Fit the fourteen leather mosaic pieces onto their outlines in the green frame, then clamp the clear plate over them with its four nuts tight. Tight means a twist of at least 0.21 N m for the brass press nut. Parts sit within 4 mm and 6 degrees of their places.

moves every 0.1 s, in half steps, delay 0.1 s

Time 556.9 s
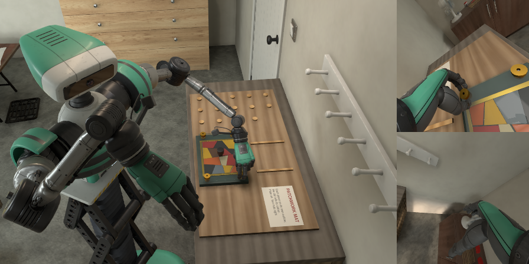C542 R480660374499600500590501456096t515488623i521606624m504606625r487607622l472604602e402673386 L531816539500600498463502593028t516475624i524432626m506432625r490461561l478459556e465727606

L501500497499454498500r500500502l501500502
L499498498499458498500
L499498498499474498500r500499502
Ll500501501
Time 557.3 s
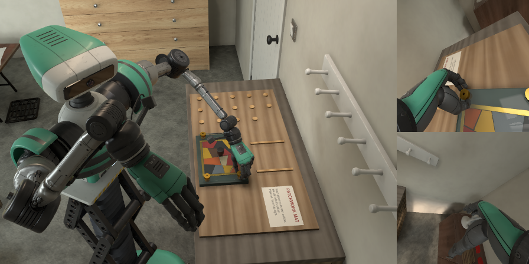C542 R481660374499600500590501456096t515488623i521606624m504606625r487607622l472604602e402673386 L531816539502600497441503580027t515474624i524432626m506432625r490461563l478459557e465722608

L500500500500498500500r500500502
Lr500499502
Ll501500501
L500498500t500496500i500505500m500503500l501501501
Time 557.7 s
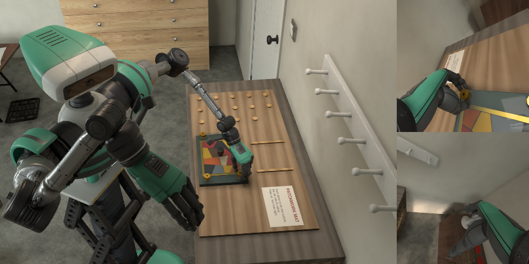C542 R481660374499600500590501456096t515488623i521606624m504606625r487607622l472604602e402673386 L531816539502600497439504579027t515474625i524432626m506432625r490460566l478460558e465722608

L500498500500502500500t500495500i500507500m500505500
L500498500500506500500t500497500i499507500m500505500
L502498499500516500500i499502500m500501500
L501500502500530500500t500493498i499504498m500502499r500500499
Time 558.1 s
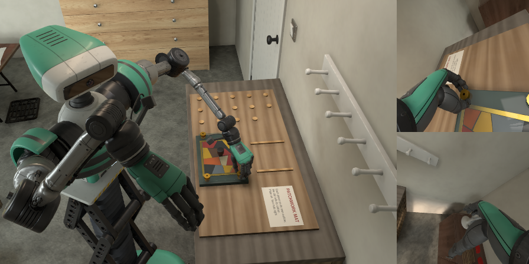C542 R481660374499600500590501456096t515488623i521606624m504606625r487607622l472604602e402673386 L531815539502600497443503582022t516473625i524436626m506435626r490460566l479461559e465722608

L501500502498548501500t500488497i499506498m500504498r500500497l500500498
L500500500498562501500t500485496i499508497m500505498l501500497
L500498500498572501500t500487496i499509497m500505498r500500497
L500500500500586500500t500486496i499509497m500505498r500500497l501499497
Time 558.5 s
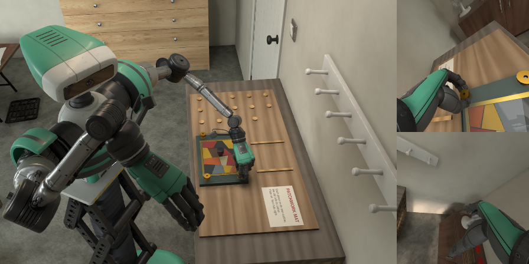C542 R481660374499600500590501456096t515488623i521606624m504606625r487607622l472604602e402673386 L531816539501600496480504598020t515471624i524436626m506436625r490460563l479461557e466730604

L500500500500602500500r500500497
L500500500500612500500r500500497l500500498
L500500500500614500500r500500497l500500498
L499500498501614502500
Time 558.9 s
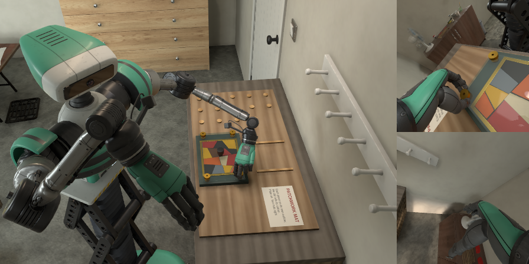C542 R481660374499600500590501456096t515488623i521606624m504606625r487607622l472604602e402673386 L531816539499600496552504585020t515471624i524437625m506436625r490460560l479460554e475742589

L499498498501614502500r500499497l500499498e569502403
L499498498501614502500
L500498500503614501500
L499498498502614499500t501486496i498508498r499499499l500499499
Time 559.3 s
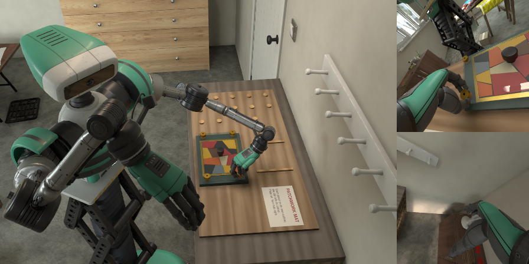C542 R481660374499600500590501456096t515488623i521606624m504606625r487607622l472604602e402673386 L531816539496600498598505521020t515472624i524437625m506437625r490459557l479459552e487742571

L499498498502610499500
L497498499502574499500
L498498501503532501500t499486496r500498499
hold
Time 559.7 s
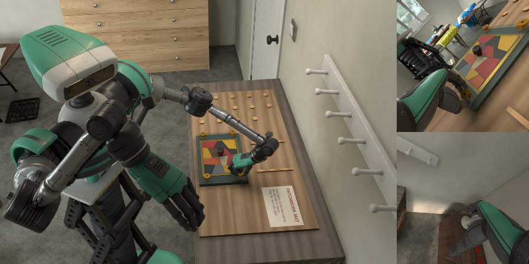C542 R481660374499600500590501456096t515488623i521606624m504606625r487607622l472604602e402673386 L531815539496600500595504469020t517472624i524436626m506437625r490458556l478459551e489741566

hold
L498500501501490497500t499489497i499507498m500503499
L498500501501476497500t500496499i500503499m500501499
L498500501502442499500t501500500i500499500m500499500r500501500
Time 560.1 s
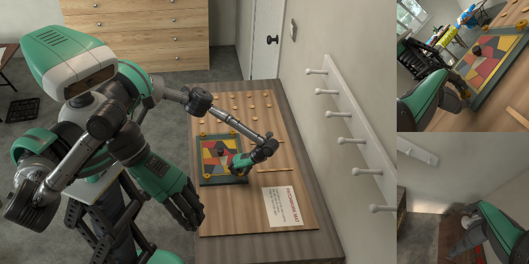C542 R481660374499600500590501456096t515488623i521606624m504606625r487607622l472604602e402673386 L531816539496600500598504480021t516473624i524436626m506437624r490457556l478459551e489741566

L501500502502408499500t501501500i500498500
L500500504502388499500t501501500i500497500m500498500e476502557
L500500506502384499500t501501500i500497500m500497500
L500500504499384498500t501502500
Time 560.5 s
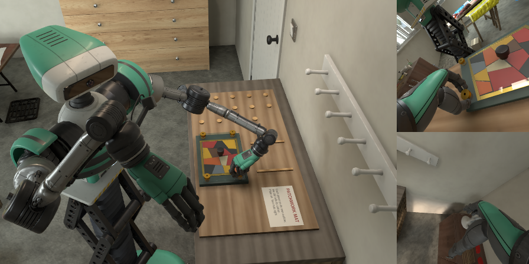C542 R481660374499600500590501456096t515488623i521606624m504606625r487607622l472604602e402673386 L531816539496600499589504545025t516474625i524433626m506435624r490458556l478459551e484742575

L499500503499384498500
L499498503499382498500
L499498503499382498500t499499500i500499500r500501504l500500502e433458600
L499498503501384497500m500499501l500501503
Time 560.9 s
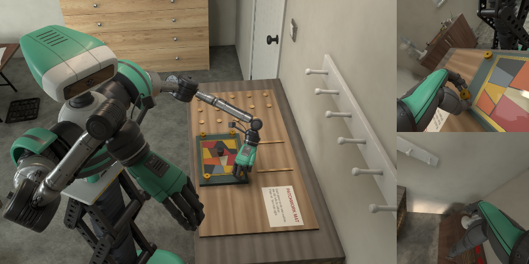C542 R481660374499600500590501456096t515488623i521606624m504606625r487607622l472604602e402673386 L531816539499600497517504598028t517476625i524432626m506433625r490458558l478459552e472739595

L498498501500388500500r500503504l501503504
L497498499499410498500t499499500r500501505l501502505
L499498498499436498500e490442530
L499500498499450498500r500499503l500500503
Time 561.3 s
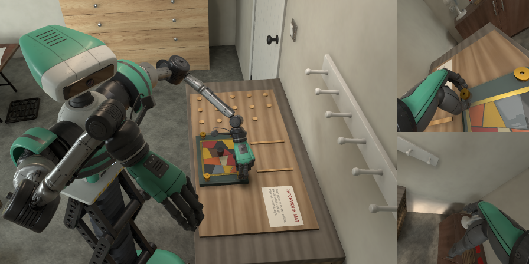C542 R480660374499600500590501456096t515488623i521606624m504606625r487607622l472604602e402673386 L531816539501600497460503592028t516474625i524431626m506432626r490460564l479461557e466726606

L500500500499454498500r500500502
L499498498500458500500i499501500r500500502l500500502
L499498498500472500500
hold
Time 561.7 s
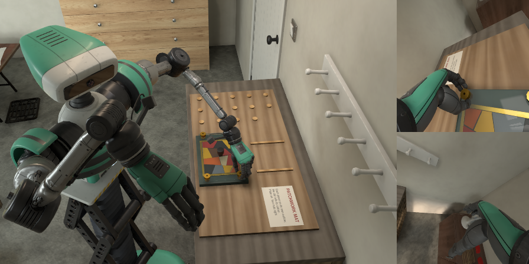C542 R481660374499600500590501456096t515488623i521606624m504606625r487607622l472604602e403673386 L532815539502600497439504579027t515474625i523432626m506432626r490460566l479461560e466721608

hold
hold
L500500500500502500500t500497500i500505500m500503500
L499500498500506500500t500494500i500507500m500506500
L500498500500516500500i500507500
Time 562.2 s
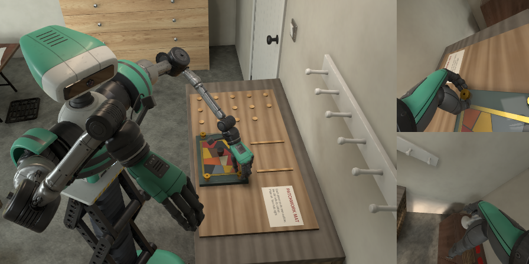C542 R481660374499600500590501456096t515488623i521606624m504606625r487607622l472604602e403673386 L531816539502600497440504580023t515473625i523436626m506435626r490460566l479461560e466721608

L500500500500528500500t500498499i500503499m500501499
L501500502500546500500t500493498i500505498m500502498r500500499l500500499
L499500503500562500500t501488497i499507498m500504498r500500497l501500497
L498498501498570501500t501486496i499509497m500506498
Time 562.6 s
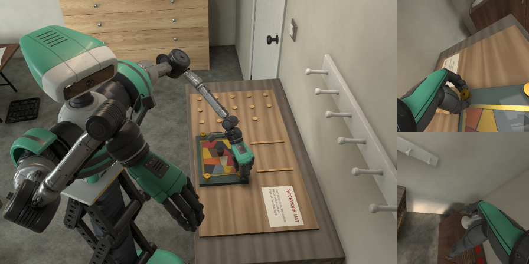C542 R481660374499600500590501456096t515488623i521606624m504606625r487607622l472604602e402673386 L532816539501600497466503594021t515471624i524436626m506436625r490460565l479461558e466726606

L500498500498584501500r500500497l501499497
L500500500498600501500r500500497l501499497
L500500500500612500500
L500500500500614500500r500500497l500500498
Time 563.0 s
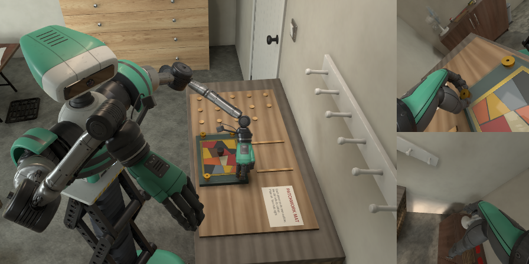C542 R481660374499600500590501456096t515488623i521606624m504606625r487607622l472604602e402673386 L531816539499600496532505595019t516471624i525437626m506436625r490460561l479460555e472739595

L500498500501614502500
L500498500503614501500r500499497l500500498
L500498500502614499500
L500498500502614499500
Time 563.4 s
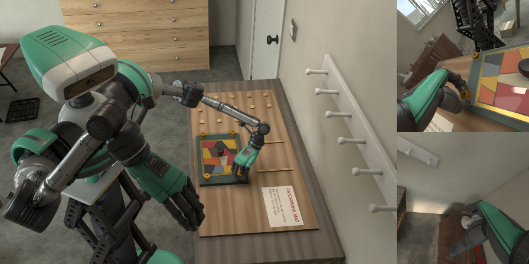C542 R481660374499600500590501456096t515488623i521606624m504606625r487607622l472604602e403673386 L531816539497600497586504551020t516471624i525437626m506437625r490459558l479460553e484743575

L500498500502614499500i498508498r499499498l500499499e535488436
L500498500503612501500
L498498501503578501500
L498498501502536499500r500498499l500499499
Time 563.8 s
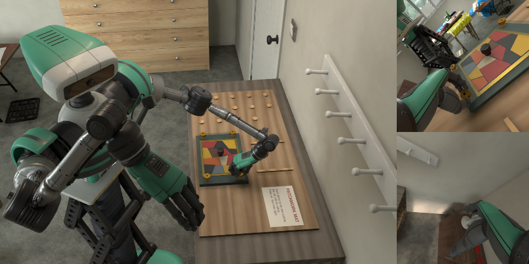C542 R481660374499600500590501456096t515488623i521606624m504606625r487607622l472604602e402673386 L531816539495600500597504476020t517471624i524437626m506437625r490458556l478459551e489741565

hold
hold
L499498503502490499500t499489497i498507498m500503499
L501498502502476499500t499495499i499503499m500501499
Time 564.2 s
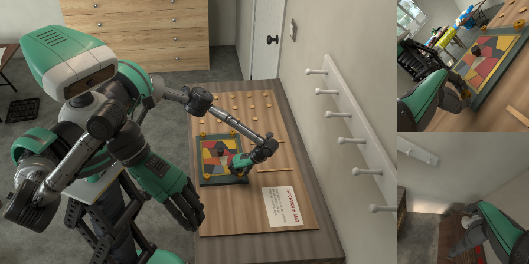C542 R481660374499600500590501456096t515488623i521606624m504606625r487607622l472604602e402673386 L531816539496600501596504471020t517472624i524437626m506437625r490457556l478458551e489741566

L501500502502444499500t501500500i500499500m500499500
L500500500502412499500t501501500i500499500
L499500503502394499500t502502500i500498500m500499500
L498500505499390498500t501502500i500498500m500498500e466504576
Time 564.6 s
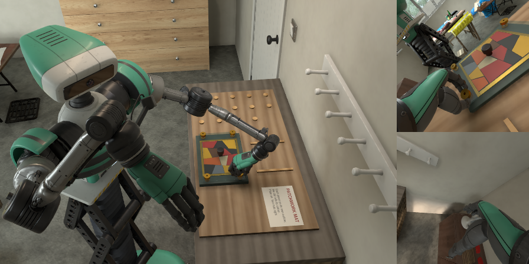C542 R481660373499600500590501456096t515488623i521606624m504606625r487607622l472604602e402673386 L531816538496600500599504515023t516474625i524435626m506436625r490457556l478458551e486742570

L500500504499390498500i500497500m500497500
L500498504499390498500
L499498503499390498500t499499500i500498500m500498500r500502503l500500503
L498498501499390498500t499499500r500501503l500501503e435466597
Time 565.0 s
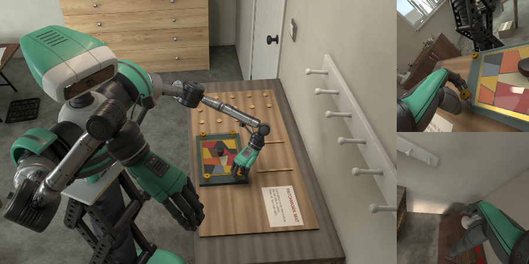C542 R481660374499600500590501456096t515488623i521606624m504606625r487607622l472604602e403673387 L531816539498600497552504585028t517475625i524432626m506433625r490457556l478458551e476742589

L498498501500390500500t499499500r500502506l501502506
L498498501500392500500t499500500r500501503l500501503
L497498499499404498500i500501499r500503504l500500502
L499498498501418497500r500502503l500500502
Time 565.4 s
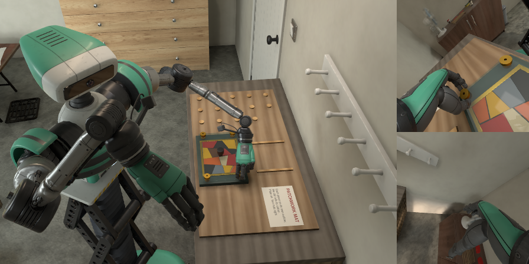C542 R481660374499600500590501456096t515488623i521606624m504606625r487607622l472604602e403673387 L531816540500600497481503598028t516474625i524432626m506432625r490460562l478460556e466730604

L499500498501430497500r500501503
L499498496499456498500
L499498496497482499500r500499501l501500501
Lr500499501
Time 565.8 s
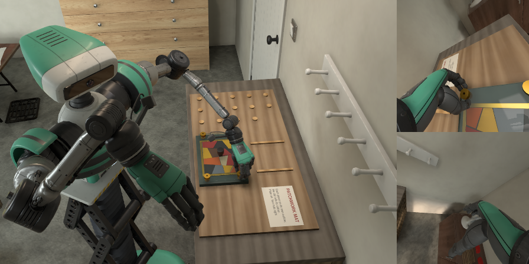C542 R481660374499600500590501456096t515488623i521606624m504606625r487607622l472604602e403673387 L532815539502600497450504586027t515474625i524432625m506432625r490460565l478460558e465723607

Lr500499501l500500501
Lt500497500i500501500m500502500l500501501
L500500500500502500500t500495500i500504500m500505500
L500500500500506500500t500495500
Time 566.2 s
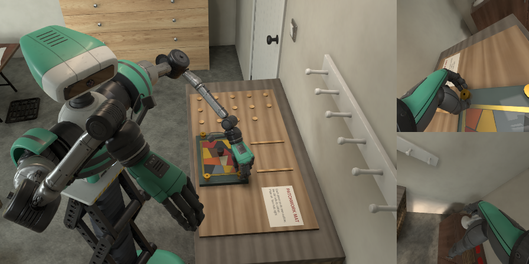C542 R481660374499600500590501456096t515488623i521606624m504606625r487607622l472604602e403673387 L531816539502600496450504586024t515473625i524434625m506434625r490460566l478461559e465723607

L502498499500514500500t499500500i499504500m500505500
L500500500500526500500t500497499i499500500m500501499
L501500502500554500500t500491498i499502500m500503499r500500499l501500499
L501500502500584500500t501486497i499504499m500505498r500500497l501500497
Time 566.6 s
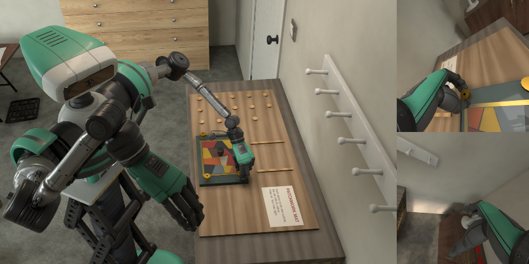C542 R481660374499600500590501456096t515488623i521606624m504606625r487607622l472604602e403673387 L531816539501600497476504597021t516471625i523435626m506435626r490460565l479461559e466728606

L500500500498600501500t500486496i499506498m500507497e534568445
L502498499498606501500i499507498m500508497r500500497l501500497
L502498499501608502500r500500497
L501498497501608502500l500500498
